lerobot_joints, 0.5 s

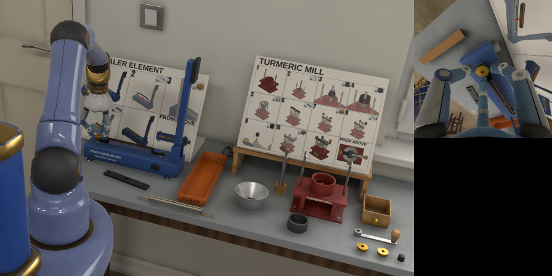R joints -25 43 -8 83 7 54 72, 572 179 85, 1 0 -100, 54 -84 0, 30, tips 0 -23 146, 20 12 147, -20 12 146. Torso joints 494. Base. Camera -833 -613 947, 84 25 -47, 33 -94 9
{"j1.pos": -24.6, "j2.pos": 43.4, "j3.pos": -8.1, "j4.pos": 82.6, "j5.pos": 6.8, "j6.pos": 54.1, "j7.pos": 71.9, "grip.pos": 21, "thumb_x.pos": 0.0, "thumb_y.pos": -22.9, "thumb_z.pos": 146.5, "index_x.pos": 20.0, "index_y.pos": 11.8, "index_z.pos": 146.8, "middle_x.pos": -19.5, "middle_y.pos": 11.8, "middle_z.pos": 146.4, "t1.pos": 494.5, "forward.pos": 0.0, "left.pos": 0.0, "turn_left.pos": 0.0}

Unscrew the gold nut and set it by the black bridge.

{"j1.pos": -33.5, "j2.pos": 45.8, "j3.pos": -22.3, "j4.pos": 82.9, "j5.pos": 19.6, "j6.pos": 54.6, "j7.pos": 125.6, "grip.pos": 21, "thumb_x.pos": 0.0, "thumb_y.pos": -22.4, "thumb_z.pos": 146.4, "index_x.pos": 19.9, "index_y.pos": 11.3, "index_z.pos": 146.4, "middle_x.pos": -19.0, "middle_y.pos": 11.0, "middle_z.pos": 146.4, "t1.pos": 494.5, "forward.pos": 0.0, "left.pos": -0.1, "turn_left.pos": 0.0}
